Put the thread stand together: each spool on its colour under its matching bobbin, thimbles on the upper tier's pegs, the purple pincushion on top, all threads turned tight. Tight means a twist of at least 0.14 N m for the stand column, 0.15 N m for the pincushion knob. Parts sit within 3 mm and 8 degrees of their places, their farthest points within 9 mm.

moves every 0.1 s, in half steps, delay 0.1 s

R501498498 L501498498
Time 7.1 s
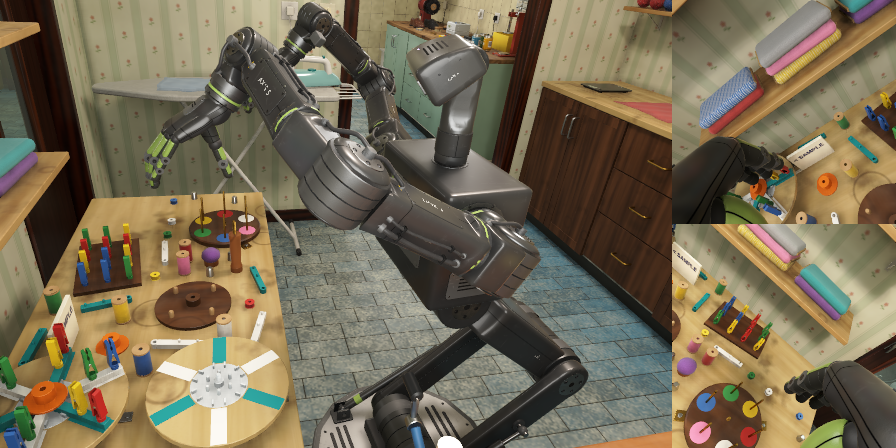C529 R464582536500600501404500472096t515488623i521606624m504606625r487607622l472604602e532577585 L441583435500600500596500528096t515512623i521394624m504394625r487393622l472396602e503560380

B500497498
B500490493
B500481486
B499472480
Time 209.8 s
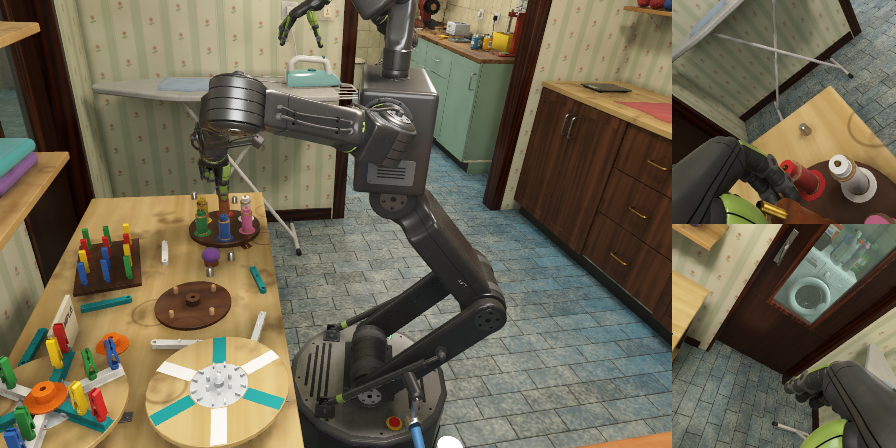C529 R476559637500600501400500507096t515488623i521606624m504606625r487607622l472604602e556555660 L432637529500600500515500401020t517471624i524436625m506437625r490457556l478459551e459564440

L501496498502574501500t496493498i499503499m500503499e485596507
L503496499502564501500t501498500i500501500m500501500
L503496499500548500500t502501500i500498500m499499500
R503498497 L503498499500526500500t502503500i500496500m500496500
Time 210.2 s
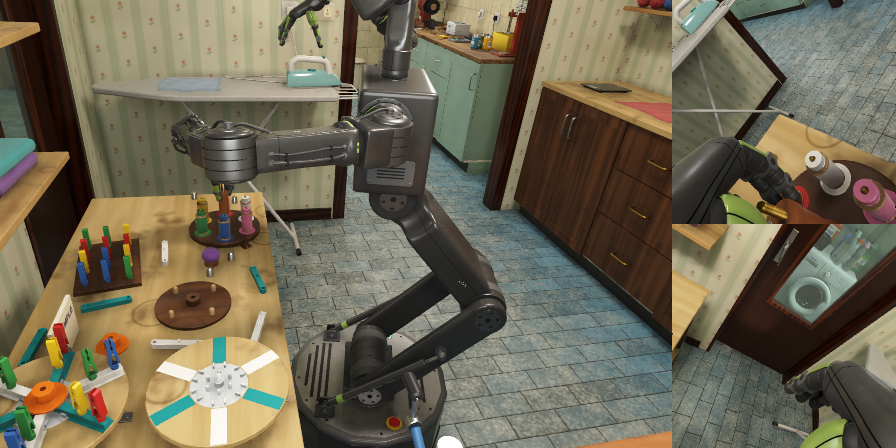C529 R476559637500600500400500507096t515488623i521606624m504606625r487607622l472604602e556555660 L432637529500600500466500406022t515472625i524435625m506436626r490457556l478459551e456578443

Lt501507500i500492500m500492500r500501501l500501501
Lt499509499i500491500m500490499r500501502l501502503
Lt499507500i500494500m500493500r500502506l500502505
Lt499503500r500501504
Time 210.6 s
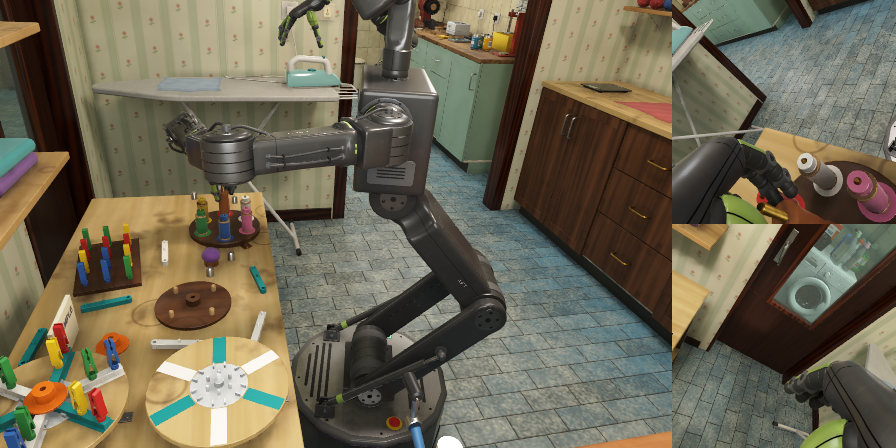C529 R476559637500600500400500507096t515488623i521606624m504606625r487607622l472604602e556555660 L432637529500600500459500409038t516480624i524427625m506427625r490458557l479460553e455578444

Lt499500500
Lr500502503l501500502
L501500498r500502503
Lr500501503l501500502
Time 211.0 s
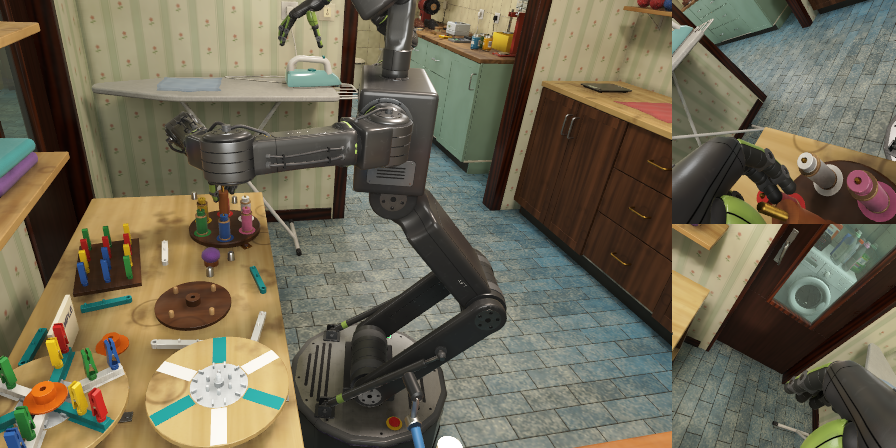C529 R476559637500600500400500507096t515488623i521606624m504606625r487607622l472604602e556555660 L432637529500600500459500409040t515481624i524426625m506425625r490460562l478461557e455578444

Lr500500502l500500502
hold
Lr500499501l500500502
Lr500499501
L500498500t500497500i500503500m500504500
Lt500495500i500505500m500505500
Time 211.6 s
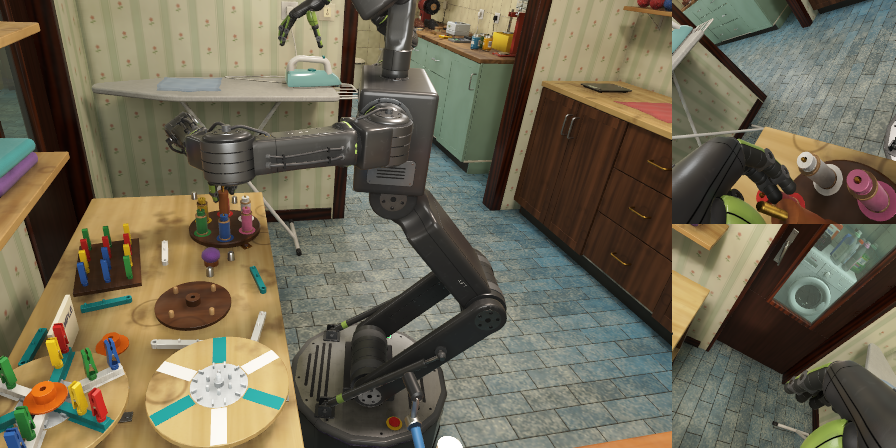C529 R476559637500600500400500507096t515488623i521606624m504606625r487607622l472604602e556555660 L432637529500600500459500409040t515481624i524426625m506425625r490460565l479461560e455579444

Lm500505500
Lt500496500i500505500m500505500
Lt500496500i500505500m500505500
Lt500496500i500505500m500505500
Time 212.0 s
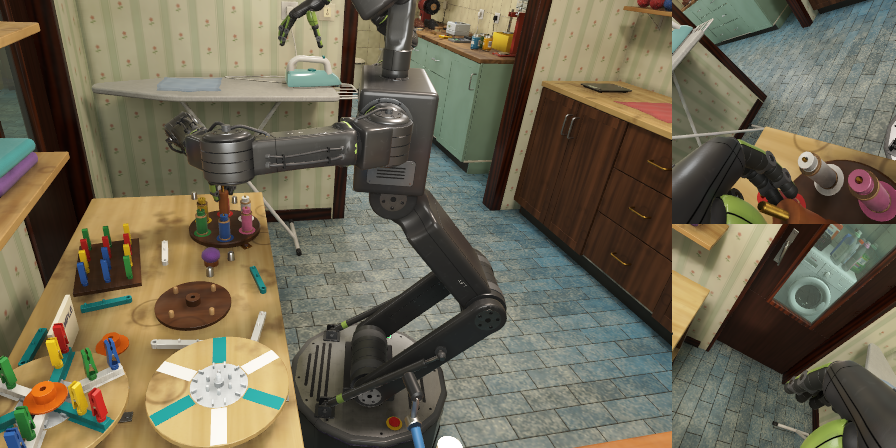C529 R476559637500600500400500507096t515488623i521606624m504606625r487607622l472604602e556555660 L432637529500600500459500409030t515476624i524431625m506431625r490460566l479461560e455579444

Lt500496500i500505500m500505500
Lt500496500i500505500m500505500
Lt500501500i499500500m500505500
Lt500495499i499503499m500502499
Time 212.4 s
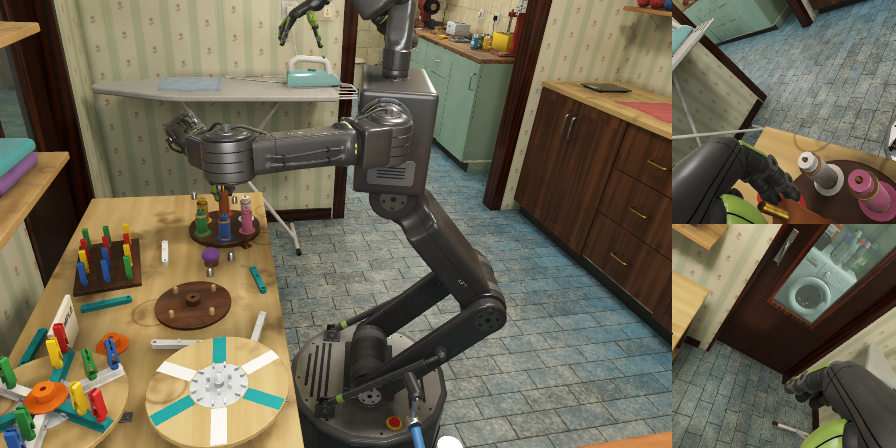C529 R476559637500600500400500507096t515488623i521606624m504606625r487607622l472604602e556555660 L432637529500600500459500409023t515474625i524435626m506438626r490460566l479461560e455579444

Lt501480494i498509497m500508496r500500498l500500498
Lt503471490i498514495m500512494r500500497l501500497
hold
L503498499500512500500i498515495m499512494r500500497l501499497
L503498499500530500500r500500497
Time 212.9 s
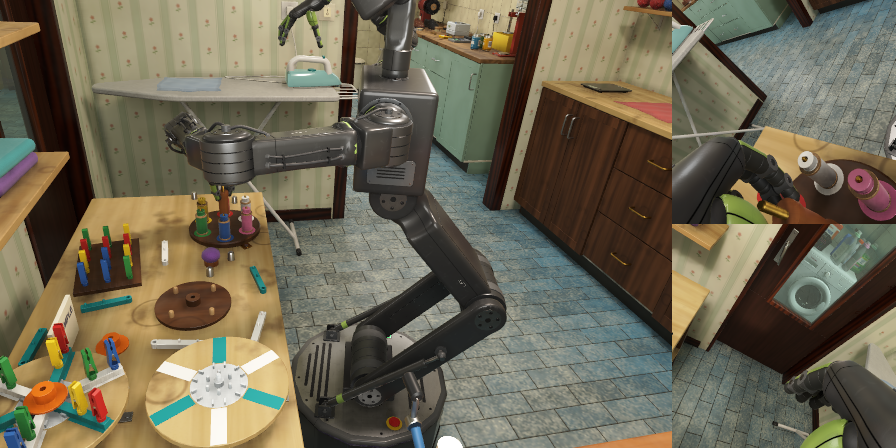C529 R476559637500600501400500507096t515488623i521606624m504606625r487607622l472604602e556555660 L432637529500600500456500410019t516471624i524436625m506438625r490460563l479461557e455579445

L503498499500550500500t502472489m499513494l500500498
L503496499499568502500t502469487i498517494m500514494r500500497l500500498
L503496497500576500500t500466485i497520493m500515493l500500498e478502569
L503496497500576500500t497465484i497521492r500499497l500499498
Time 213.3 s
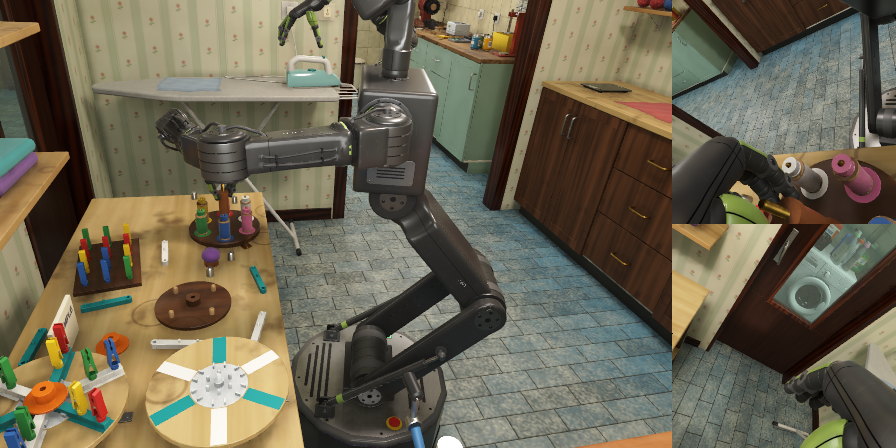C529 R476559637500600500400500507096t515488623i521606624m504606625r487607622l472604602e557555660 L431637529500600500420500439017t522470624i524436626m505441624r491460559l479460554e451581457

L504496495500560500500l500499498
L504496495498540499500t493466484l500499498
L504496495497522501500t492466484r499499499
Lt490467485r499499499l500499499
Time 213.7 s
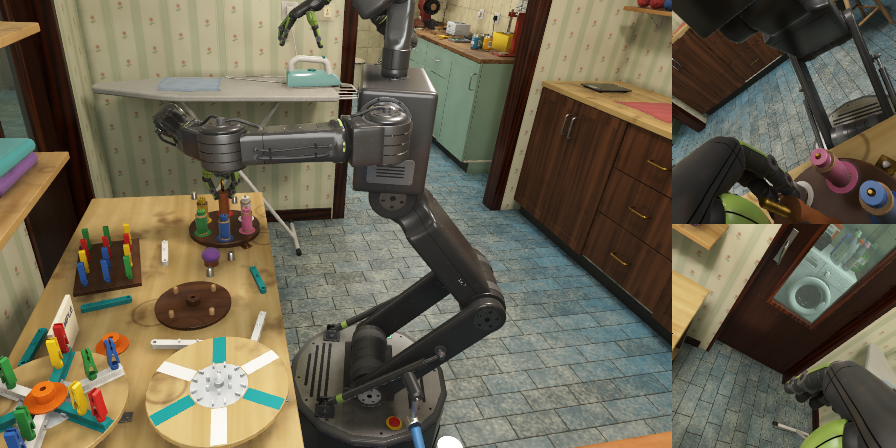C529 R476559637500600500400500507096t515488623i521606624m504606625r487607622l472604602e557554660 L431638530500600500405500468015t525469623i524435626m504442624r490459557l478459552e449582465

hold
Lt488467485r500499499
Lt489471488i497519493m501510495
Lt495488497i499508498m501504498
Lt500501500i500499500m500499500r500501500
Lt500503500i500497500m500497500
Lt500504500i500495500m500495500
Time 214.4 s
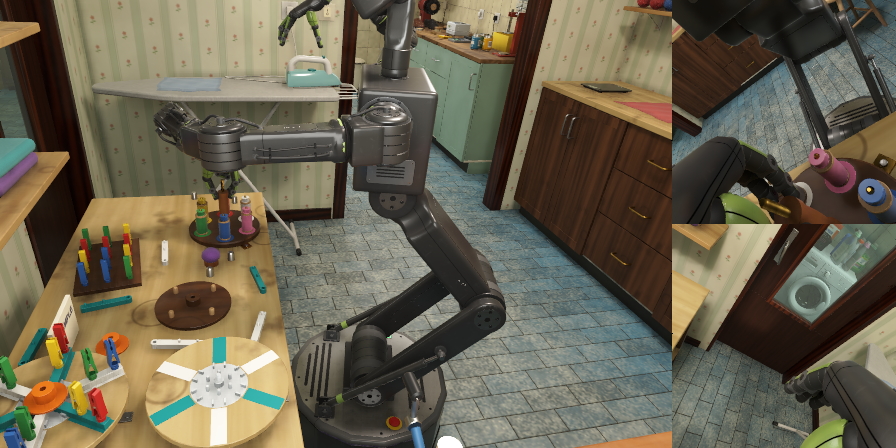C529 R476559637500600500400500507096t515488623i521606624m504606625r487607622l472604602e557554660 L432637529500600500405500468018t525471624i524434626m504441625r490458556l478458551e449582465

Lt496511500i500489500m500486500r500501502l501502502
Lt493510501i500493500m501484500r500501506l500501503
Lt492507500m502487500r500500505l501502506
Lt494501500m502496500r500500504l500500504
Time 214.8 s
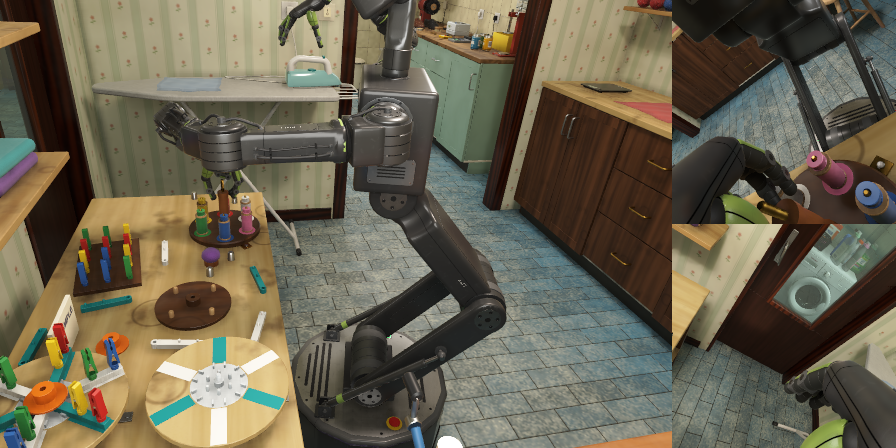C529 R476559637500600501400500507096t515488623i521606624m504606625r487607622l472604602e556554660 L432637529500600500405500469037t522479624i524425626m504429625r490460558l479460553e449582465

Lm501501501r500500502l500501502
Lr500500502l500500502
Lt499500500r500500502
Lm500501500r500500502
Lr500500502l500500501
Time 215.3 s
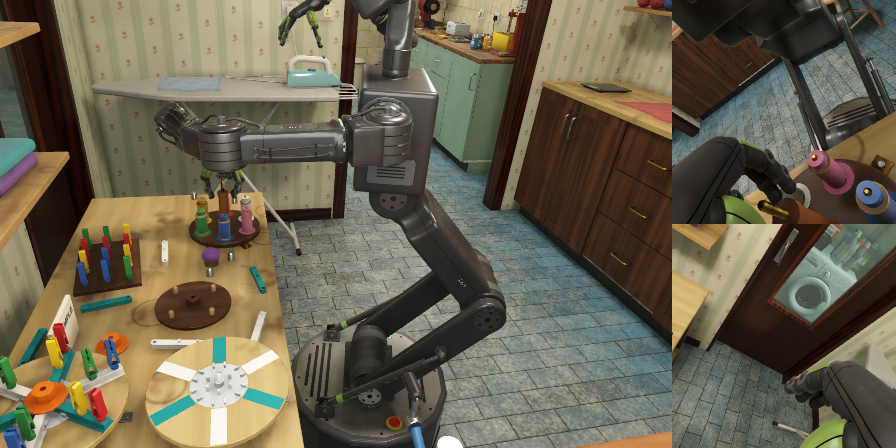C529 R476559637500600500400500507096t515488623i521606624m504606625r487607622l472604602e556554660 L432637529500600500405500469041t516481624i524425626m506425626r490460564l478460558e449581465

Lr500500502
hold
Ll501501501
hold
L503498497
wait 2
L503480499
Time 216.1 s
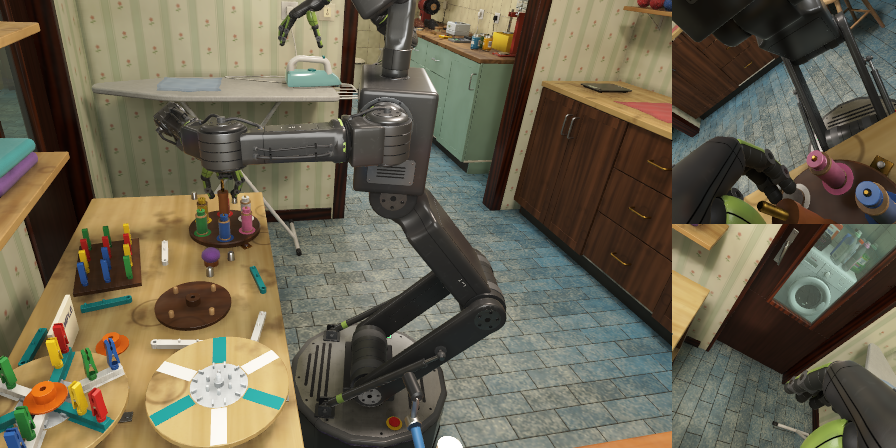C529 R476559637500600500400500507096t515488623i521606624m504606625r487607622l472604602e556554660 L432637529500600500405500469040t515481624i524425626m506426626r490460566l479461560e449581465

L502462494e499476496
L500442481e503462484
L501432466500498500500t500501500i500499499m500499499
L503446456500488500500
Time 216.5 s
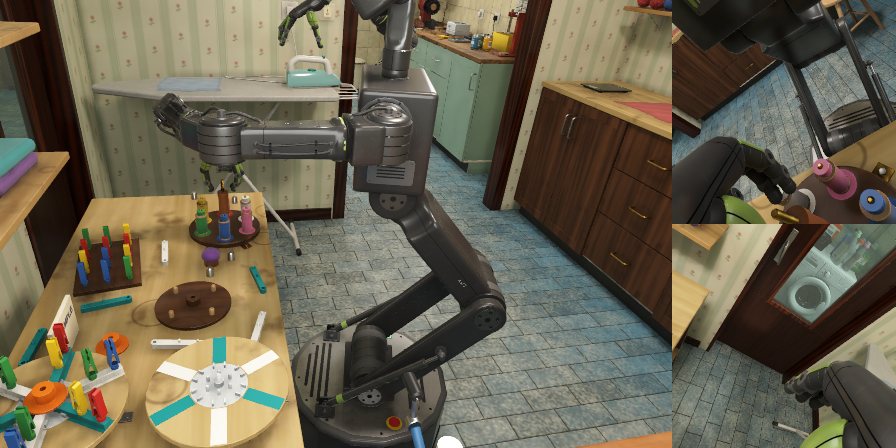C529 R476559637500600500400500507096t515488623i521606624m504606625r487607622l472604602e557554660 L432628526500600500405499469040t515481624i524425626m506426626r490460566l479461560e450575461

L501474454501478498500i500499500m500499500
L499490460501470498500
L502498465500466500500
L501506460500464500500
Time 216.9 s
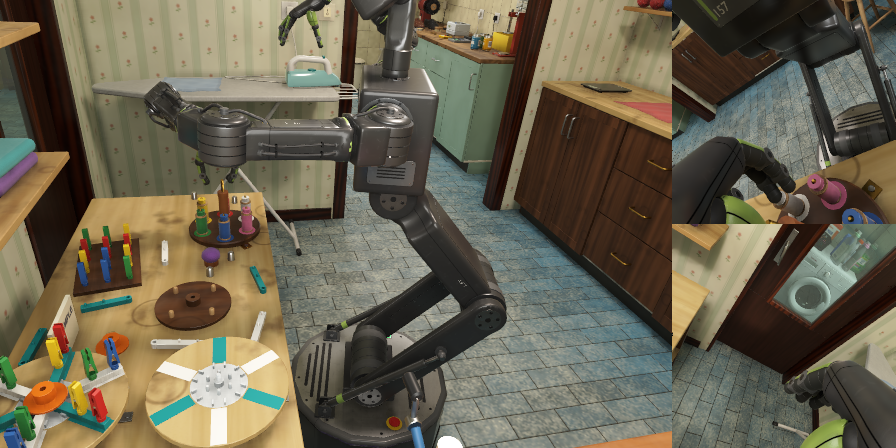C529 R476559637500600500400500507096t515488623i521606624m504606625r487607622l472604602e556554660 L432622517500600500412500452042t515481624i524424626m506424625r490460566l479461560e453574449

L501510454500462500500e529500436
L502514446500462500500e534500433
L500516439500464500500e541504430
L501518437500464500500e541506436
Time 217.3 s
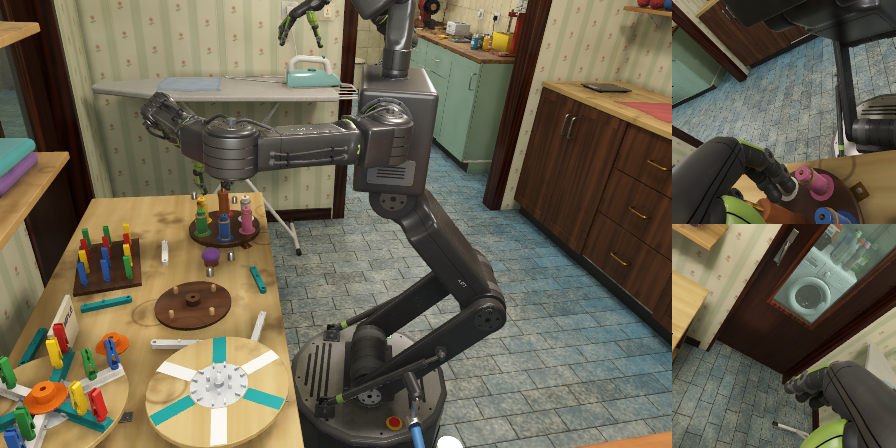C529 R476559637500600500400500507096t515488623i521606624m504606625r487607622l472604602e556555660 L432625509500600500427500431042t515481624i524424626m506424625r490460566l479461560e458574438

L500516439502464501500
L500516439502462501500
L500518439500462500500
L500518439500464500500
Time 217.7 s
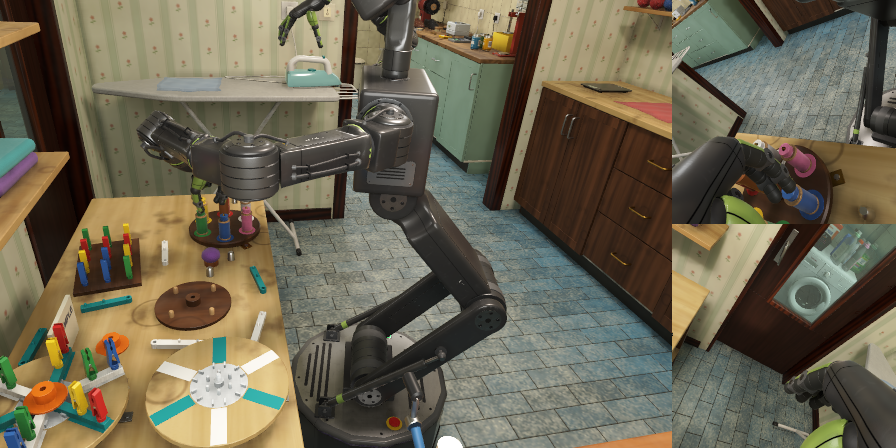C529 R476559637500600500400500507096t515488623i521606624m504606625r487607622l472604602e556555660 L432629493500600500453500412042t515481624i524424626m506425625r490460566l479461560e471577421

L500518439500464500500
L500518439500464500500
L500518439500464500500e552500461
L500518441500462500500e552498465
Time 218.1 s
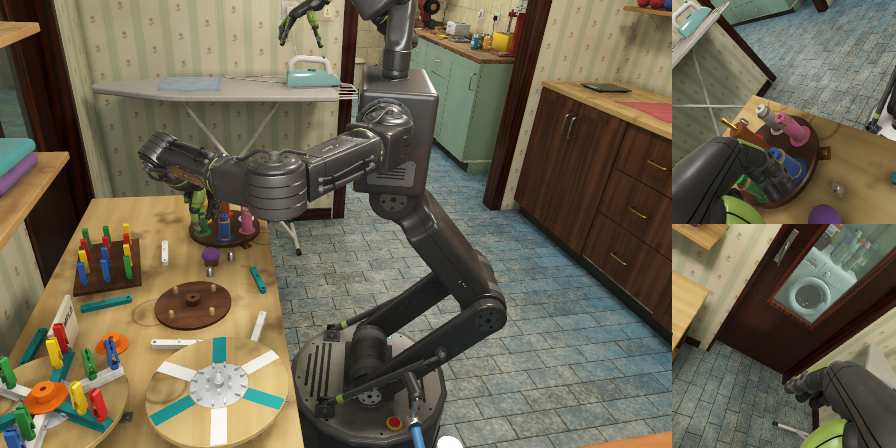C529 R476559637500600500400500507096t515488623i521606624m504606625r487607622l472604602e556555660 L432633481500600500476500403042t515481624i524424626m506425625r490460566l479461560e480578414

L498516440500462500500
L500518439500464500500
L501518441500464500500
L501516449500464500500
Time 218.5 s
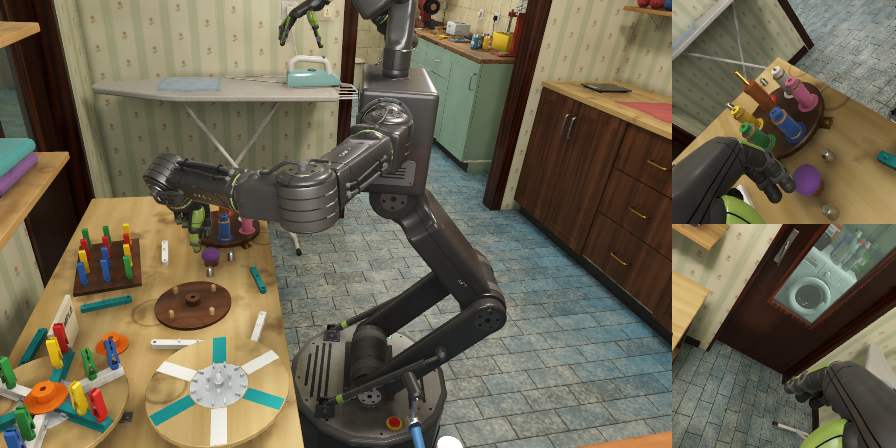C529 R476559637500600501400500507096t515488623i521606624m504606625r487607622l472604602e556555660 L431637468500600501505501400042t515481624i524424626m506425625r490460566l479461560e492579406

L499514460500464500500
L499510468497464501500
L498510474497466501500
L500512477500474500500
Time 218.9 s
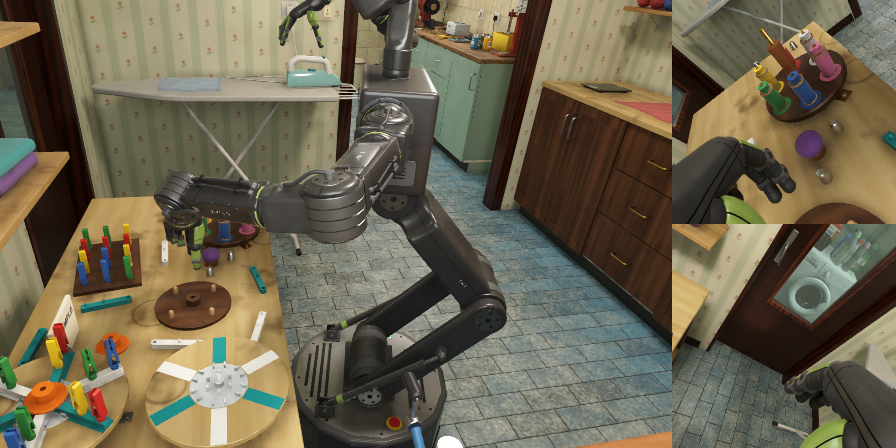C529 R476559637500600501400500507096t515488623i521606624m504606625r487607622l472604602e556555660 L431641458500600500536500407042t515481624i524424626m506425625r490460566l479461560e503579402

L499514472500482500500
L499522466
L499532466500498500500
L498536474
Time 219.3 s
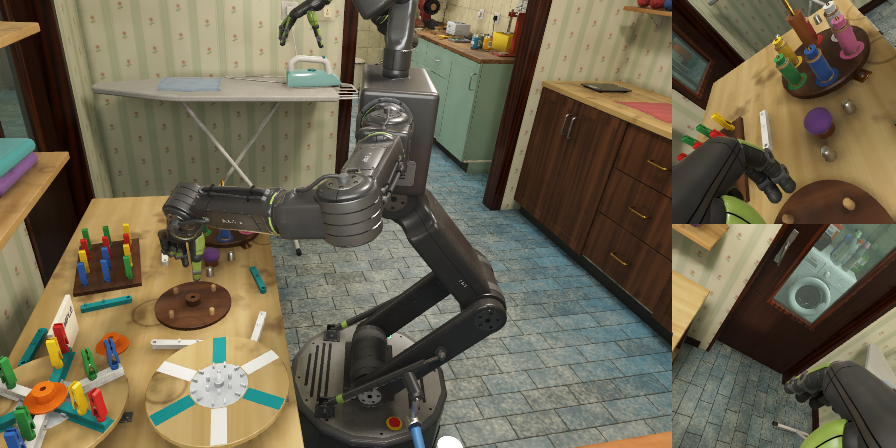C529 R476559637500600501400500507096t515488623i521606624m504606625r487607622l472604602e556555660 L431646451500600500546500411042t515481624i524424626m506425625r490460566l479461560e506580401

L501532484
L500518494
hold
hold
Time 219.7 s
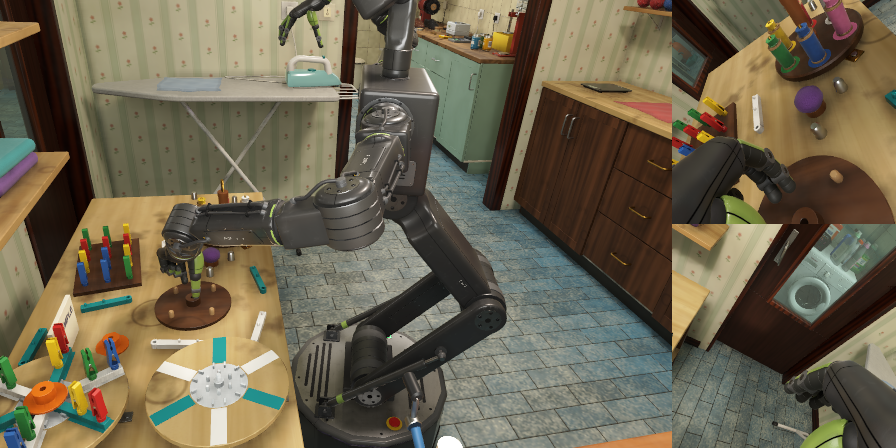C529 R476559637500600501400500507096t515488623i521606624m504606625r487607622l472604602e556555660 L431651448500600500546500411042t515481624i524424626m506425625r490460566l479461560e506581401

hold
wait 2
L499500502
L499500504
hold
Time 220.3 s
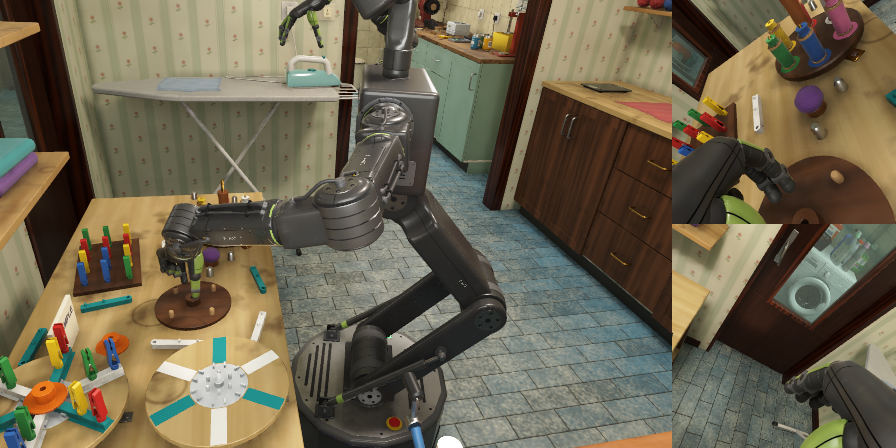C529 R476559637500600501400500507096t515488623i521606624m504606625r487607622l472604602e556555660 L431651448500600500546500411042t515481624i524424626m506425625r490460566l479461560e506581401

hold
hold
L499518497
L499536497t500495500i500507500m500506500
L500536500t500488500i500513500m500512500
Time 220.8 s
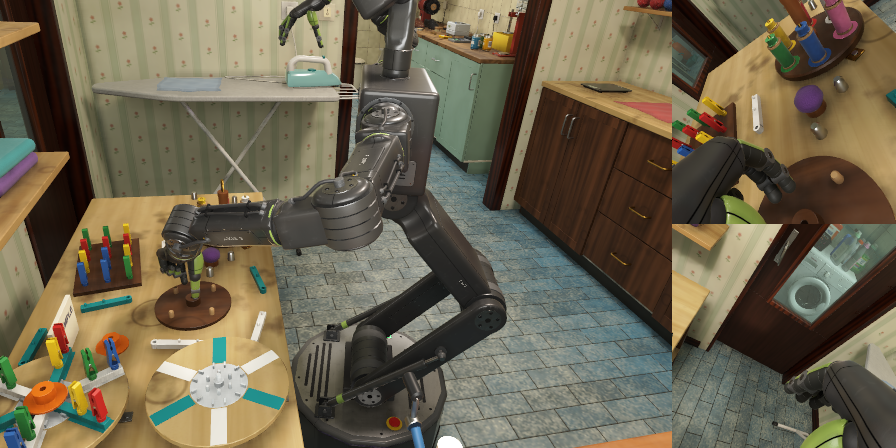C529 R476559637500600501400500507096t515488623i521606624m504606625r487607622l472604602e556555660 L431654448500600500546500411042t515481624i524424626m506425625r490460566l479461560e504582402

L500526500i500513500m500512500
L501514498t500491500i500506500m500505500
L500504500t500501500
Lt500492498i499505498m500504498r500500499l500500499
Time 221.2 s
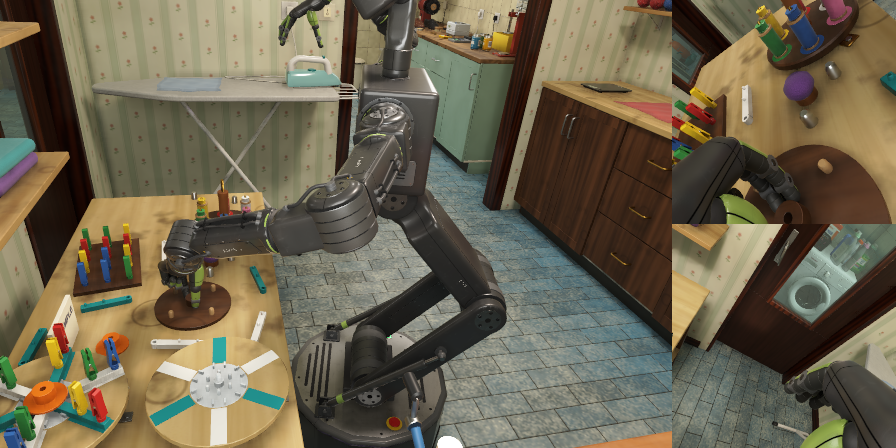C529 R476559637500600501400500507096t515488623i521606624m504606625r487607622l472604602e556555660 L431659448500600500546500411024t515473625i524435626m506434626r490460566l479461560e504583402

Lt501484495i498509497m500509496r500500497l500500497
Lt502478492i498511496m500511495
Lt502479493r500500497
L500496500t502478493i498512497m499512496r500500497l501499497
L500482500
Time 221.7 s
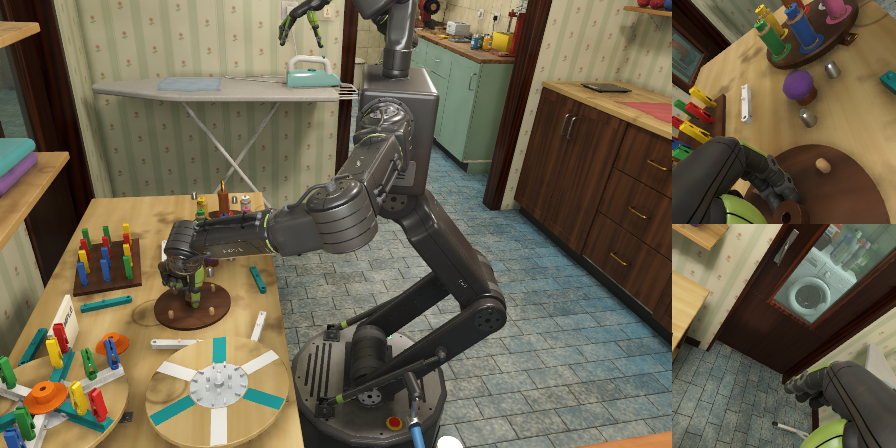C529 R476559637500600501400500507096t515488623i521606624m504606625r487607622l472604602e556555660 L431659448500600500546500411021t515472624i524437625m506435625r490460563l479461557e503583402

L499462502i498511497r500500497
L501438504r500500497l500500498
L500420511
L500412530r500499497l500500498
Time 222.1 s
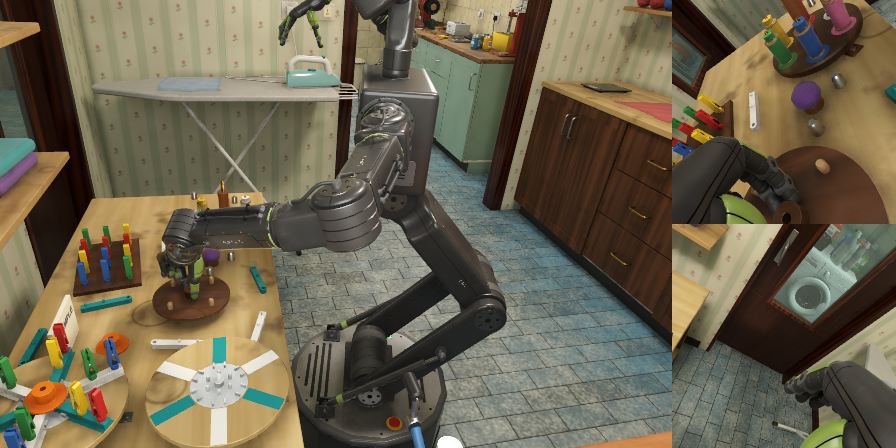C529 R476559637500600501400500507096t515488623i521606624m504606625r487607622l472604602e556555660 L431649449500600500546500411021t515472624i523437626m505436625r491460559l479460554e506580401

L501414551
Re498500499 L501428570e479482505
L500444585500498500500r499499499l500499499
L499454593
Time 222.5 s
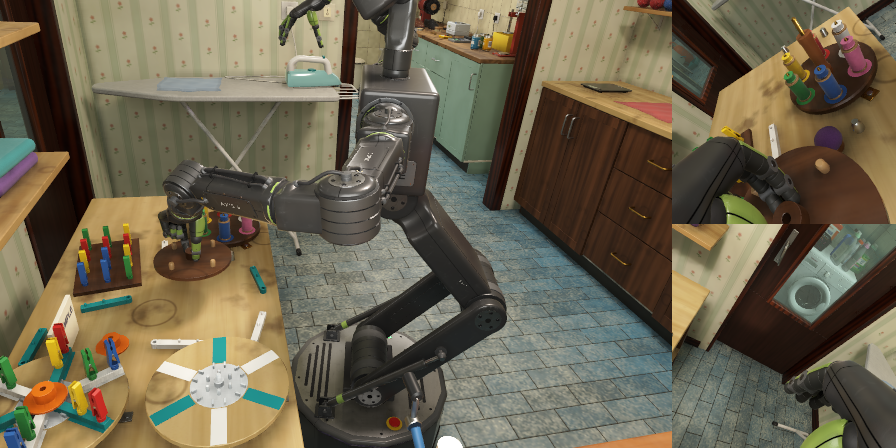C529 R476559637500600501400500507096t515488623i521606624m504606625r487607622l472604602e556555660 L431633461500600500546500411021t515472624i523437626m505436625r491459557l479460552e502577402

L502462598501498498500
L502464598r500499499l500499499
L502464598502498501500
L502464598e439474534
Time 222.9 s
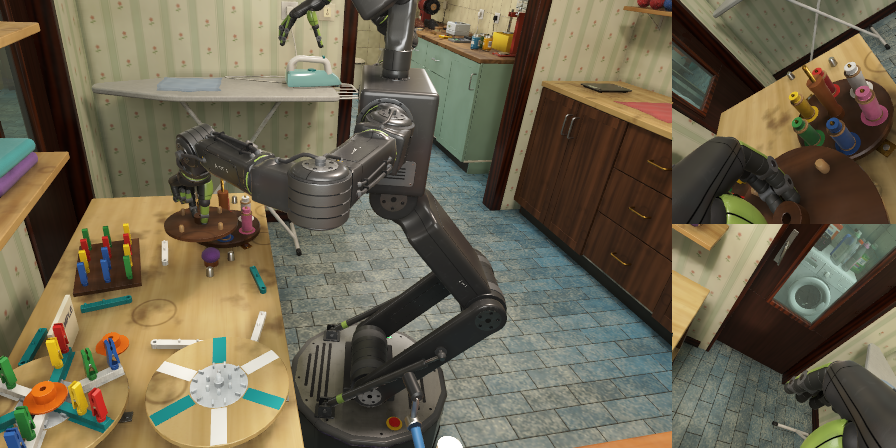C529 R476559637500600501400500507096t515488623i521606624m504606625r487607622l472604602e556555660 L431624483500600500547499412021t515472624i523437626m505436625r490458556l478459551e490574408

L502464596500498500500
L502464596500498500500
L502464596
L502468596502498501500
